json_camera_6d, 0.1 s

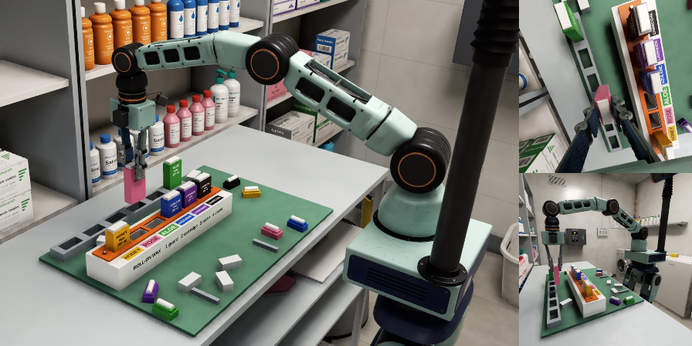R -310 -9 1531, -6 90 44, 83 29 -48, 24. Base. Camera 847, 6 -90 -44
{"arm": {"position": [-0.310, -0.009, 1.531], "rotation": [0.557, -0.336, 0.760, 0.828, 0.292, -0.478], "gripper": 0.024}, "base": [0.000, 0.000, 0.000]}

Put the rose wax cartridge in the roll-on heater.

{"arm": {"position": [-0.300, 0.005, 1.484], "rotation": [0.552, -0.344, 0.759, 0.832, 0.289, -0.474], "gripper": 0.001}, "base": [0.000, 0.000, 0.000]}
